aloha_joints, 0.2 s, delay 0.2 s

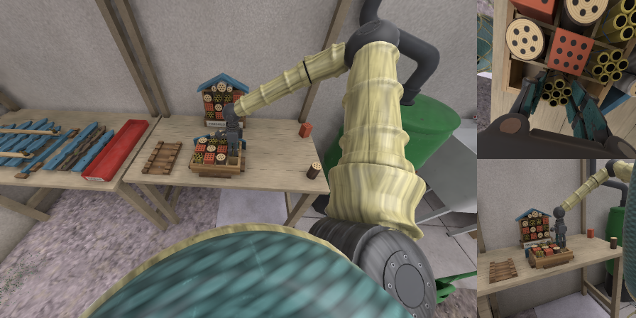R joints 120 45 37 111 -79 -55 -7, 684 -280 101, 0 -1 -100, 86 -50 0, 46. Torso joints 711. Head -26 49. Camera 120 -35 736, 58 -29 -76, -44 -90 0
[2.094, 0.779, 0.639, 1.941, -1.381, -0.957, -0.117, 0.41, 0.711, -0.455, 0.863]

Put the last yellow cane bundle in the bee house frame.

[2.089, 0.778, 0.637, 1.939, -1.385, -0.951, -0.116, 0.36, 0.711, -0.453, 0.863]
